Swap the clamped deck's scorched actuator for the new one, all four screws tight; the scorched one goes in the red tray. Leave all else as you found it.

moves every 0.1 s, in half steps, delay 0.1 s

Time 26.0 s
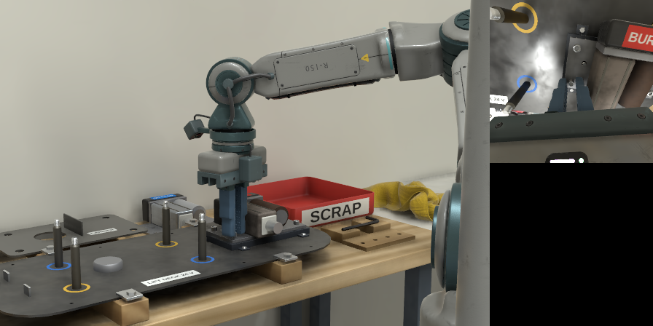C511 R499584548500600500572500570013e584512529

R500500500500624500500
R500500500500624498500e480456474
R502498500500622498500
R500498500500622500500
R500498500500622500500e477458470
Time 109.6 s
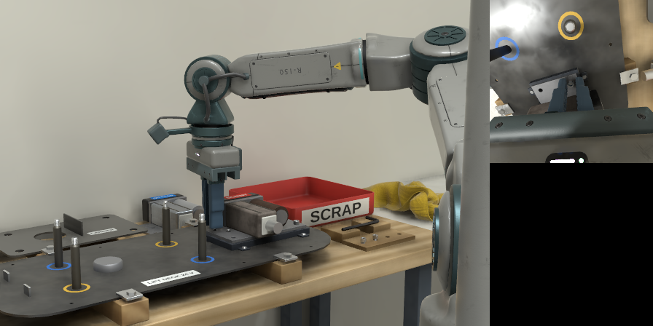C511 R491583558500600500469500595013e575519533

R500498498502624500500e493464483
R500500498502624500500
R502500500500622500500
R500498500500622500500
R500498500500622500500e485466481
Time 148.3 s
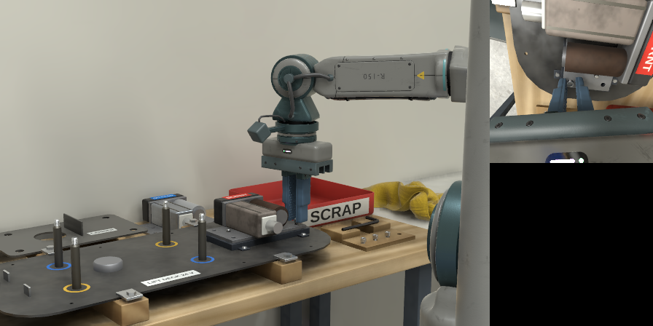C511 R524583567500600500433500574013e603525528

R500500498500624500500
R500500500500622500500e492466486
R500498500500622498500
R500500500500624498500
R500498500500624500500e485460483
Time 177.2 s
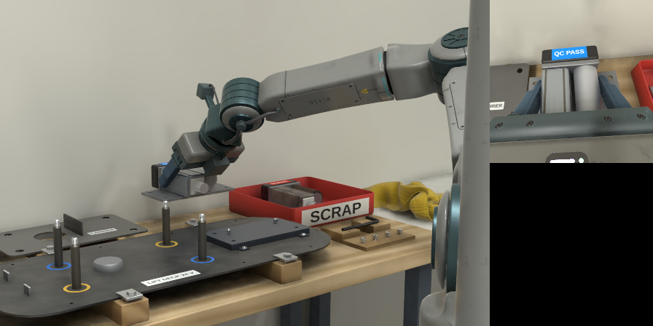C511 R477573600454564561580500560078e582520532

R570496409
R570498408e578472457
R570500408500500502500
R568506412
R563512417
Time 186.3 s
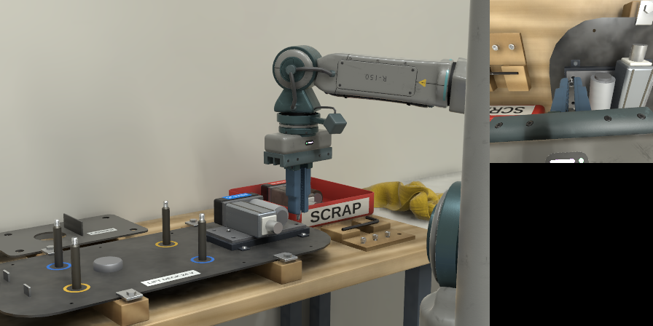C511 R525580567501600500428500430008e604532530

hold
hold
R502498500500500500500
hold
hold
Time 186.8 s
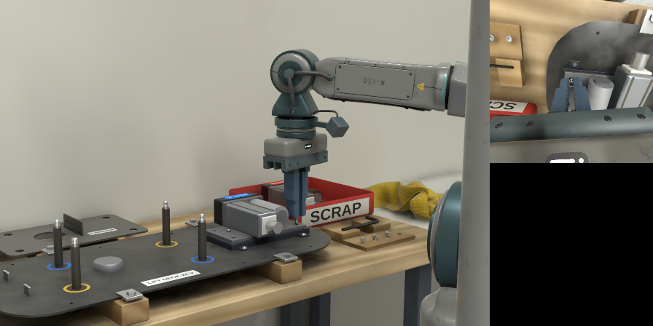C511 R524581567500600500434500425008e603533531

R500502500
R500504502
R500504502
R500504500
R500504500
R500504500
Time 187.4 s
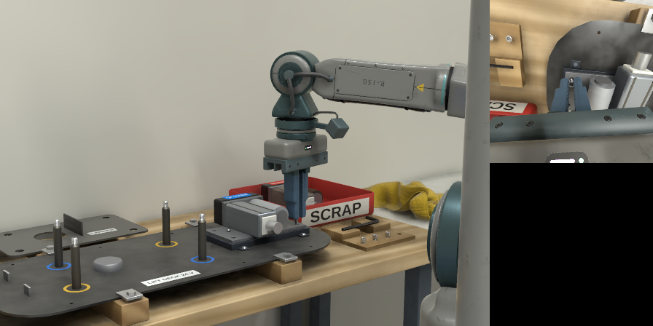C511 R524582567500600500434500425008e603533531

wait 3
R500502500
R500506500
R500508500
hold
hold
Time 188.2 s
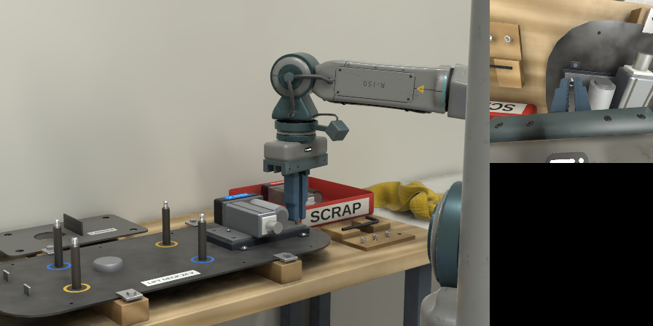C511 R524583567500600500434500425008e604533531

R500510500500508500500
R500510500500550500500
R500510500500594500500e503486494
R500508500500618500500e501482494
R500508500500624500500e499476492
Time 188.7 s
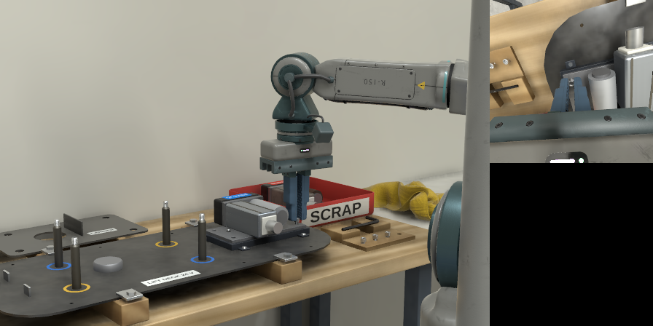C511 R524583567500600500408500462008e604531530

R500508500500624500500e495470491
R500508500498624500500e495470491
R498508500498624500500e493468491
R498508500500624500500e494466489
R498508500500624500500e492466488
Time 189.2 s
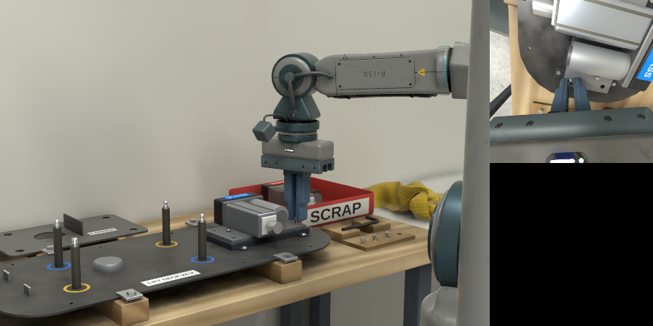C511 R525583567500600500426500567008e603523528

R498508500500624500500e490466486
R498508500500624500500e488464486
R498508502500624500500e484462485
R498506502500624500500e482460485
R498506502500626498500
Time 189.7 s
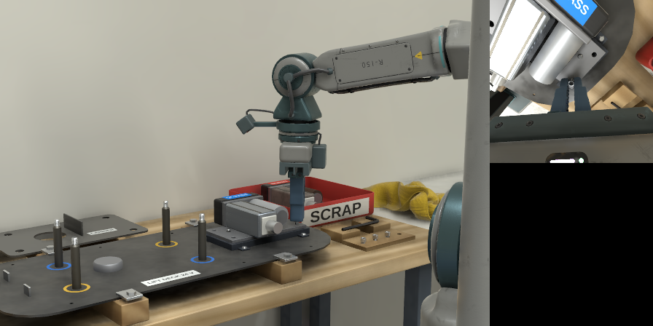C511 R525583567500600500528500596008e600513524

R498506502500626498500
R498506502500624500500e476462484
R497506504500624500500
R499506504500624500500
R499506504502624500500e471462481
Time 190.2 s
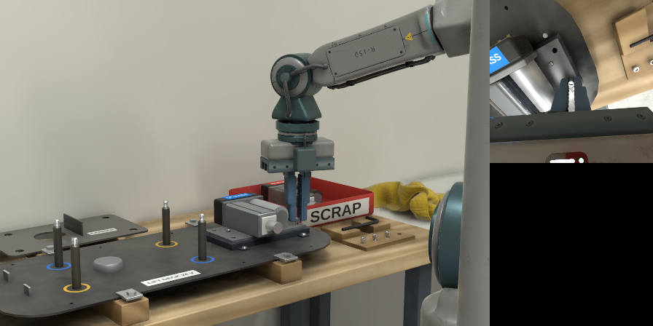C511 R524583566500600499599500516008e594502519

R499506504502624498500
R499504504500626498500
R500504502500626500500
R500504502500624500500e465470480
R502504502500624498500
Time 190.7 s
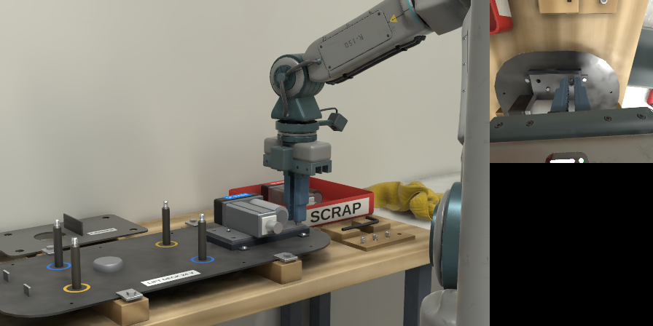C511 R524583566499600500557500418008e585492513

R502504502500624498500
R502504502500608498500
R502504502500526500500e496498499
R502504500500434500510
R502504500500388500505
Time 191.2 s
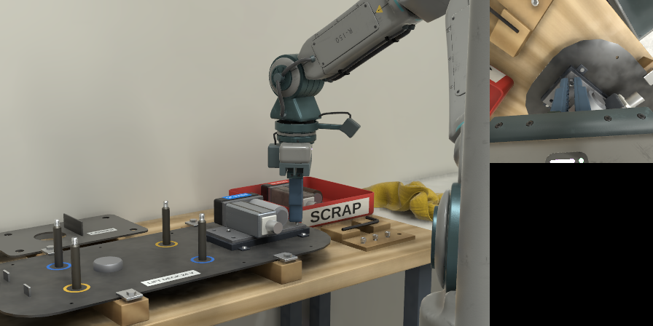C511 R524583566500600500496500400008e578486509

R500502500500378500500
R498500500500376500500e541534523
R500500502500376500500
R500500502500378502500
R498500500500378502500
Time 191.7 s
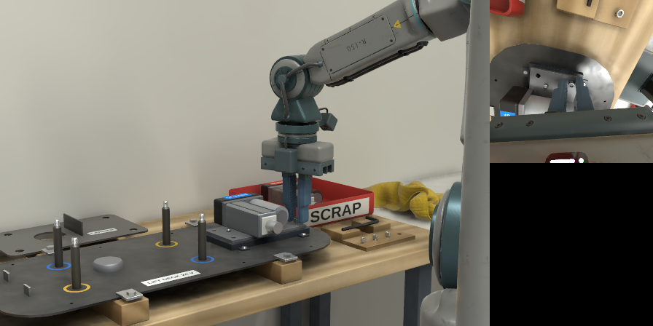C511 R524584567500600500588500453013e588494515

R500500500500378500500e535542522
R500502500500378500500
R500502500500376500500
R500500500500376500500
R500500500500378500500e525544518
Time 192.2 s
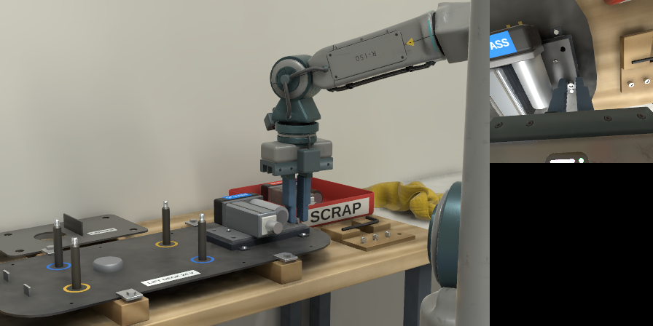C511 R524584567500600500581500559013e596505520

R500500500500378502500
R500502500500378502500
R500500500500376500500
R500500500500376500500e513542516
R500500500500378500500
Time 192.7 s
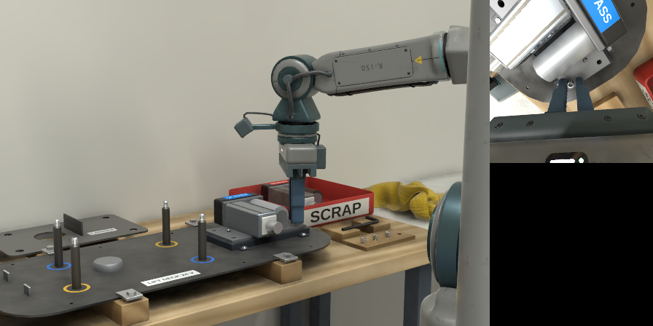C511 R524584567500600500482500598013e601515525

R500502500500378500500
R498500498500376500500e506540515
R498500500500376500500
R500500500500378500500
R500500500500378500500e502532511
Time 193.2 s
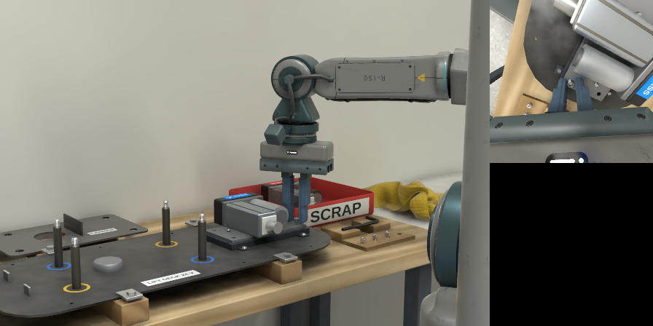C511 R524584567500600500403500526013e603526528

R500500500500376500500
R500502500500376500500e500532510
R500500500500386500500
R500500500498428500500
R500500500500472500500
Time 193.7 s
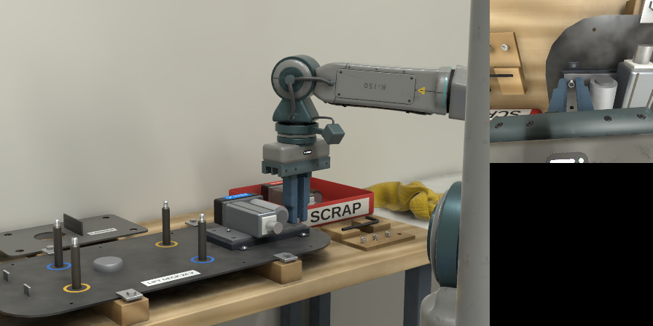C511 R524584567500600500430500429013e604534531

hold
R500500500
R500500500500502500487
hold
hold
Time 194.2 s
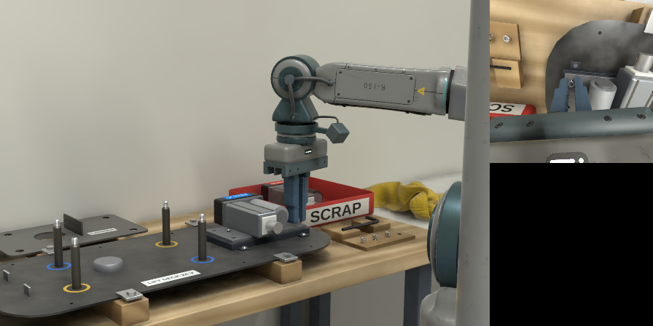C511 R524584567500600500434500425009e604534531

hold
R500500500500508500500
R500500500500550500500e500494498
R500500500500594500500
R500500500500618500500e497474493
R500500500500622498500
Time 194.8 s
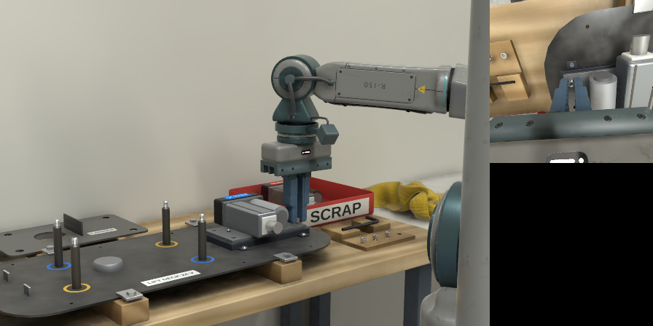C511 R524584567500600500412500453009e604532530

R500500500500622500500e495470491
R500500500500622500500
R498500500500624500500e496468489
R498500500500624500500
R498500500500622500500
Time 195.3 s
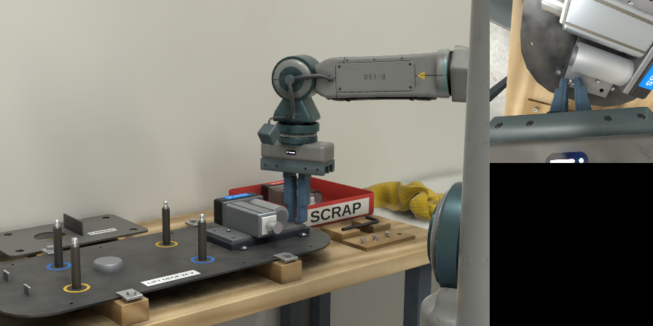C511 R525584567500600500419500559009e603524528

R498500500500622500500e490464488
R498500500500624500500
R498500502500624500500e486464485
R498498502500622498500
R498498502500622498500
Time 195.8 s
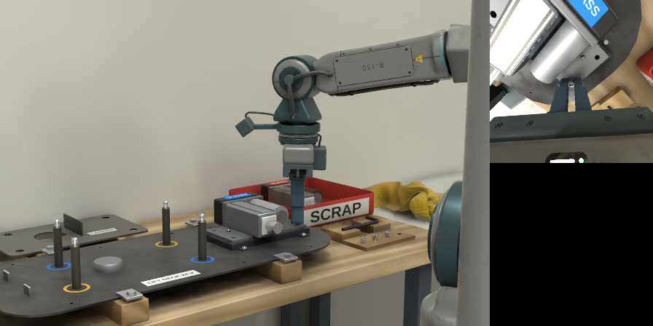C511 R525584567500600500518500598009e600514524

R498498502502624500500e481460483
R497498504502624500500
R497498504502622500500
R499498504502622498500
R499498504500622498500e471460481
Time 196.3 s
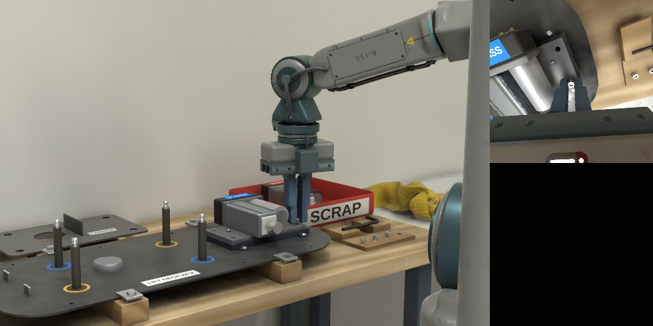C511 R524584566500600499596500527009e595503519

R499498504500624500500
R499498504502624500500
R500498502502624498500e465464478
R500498502500622498500
R502498502500622498500
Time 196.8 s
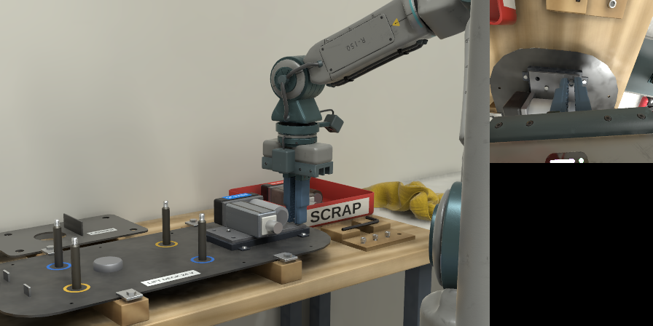C511 R524584566500600500566500424009e586493514

R502498502500622498500
R502498502500606498500
R502498502500524500500e496498497
R502498500500434500510
R502498500500386500504
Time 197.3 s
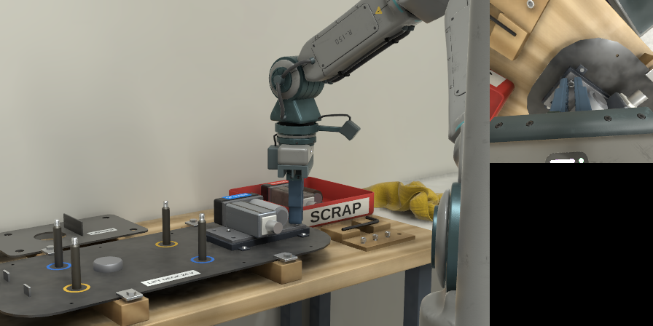C511 R524584566500600500488500401009e578487510

R502498500500376500500e541530521
R500500500500376500500
R500502500500376500500
R498502500500376500500
R500500500500378502500e537542522
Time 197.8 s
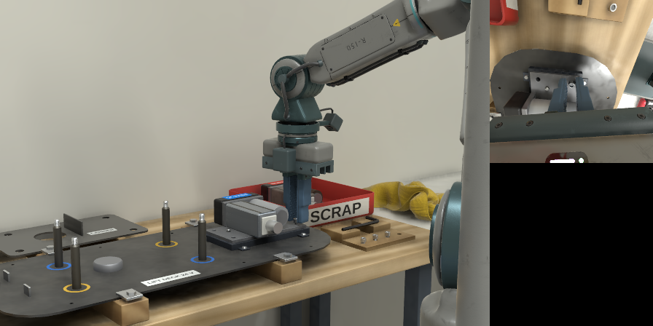C511 R524584567500600500582500443013e588495515

R500500500500378502500
R500500500500378500500
R498500500500376500500e527544523
R500502500500376500500
R502502500500378500500
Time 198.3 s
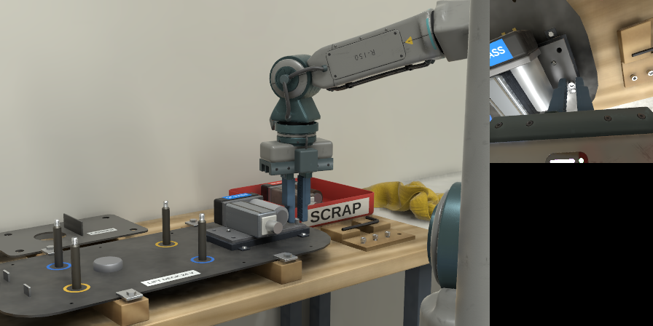C511 R524584567500600500587500550013e596505520

R498500498500378500500e519542517
R500500500500378502500
R502502500500378502500
R500500500500376500500e511540516
R498500500500376500500
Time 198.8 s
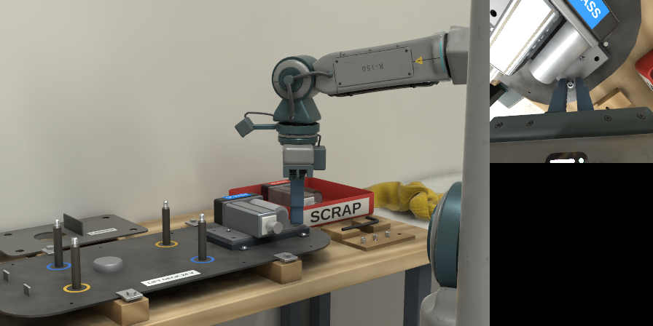C511 R525584567499600500493500600013e601516525

R498502502500378500500
R500500500500378500500e506538513
R500500498500376500500
R500500500500376500500
R500500500500378500500e502532511
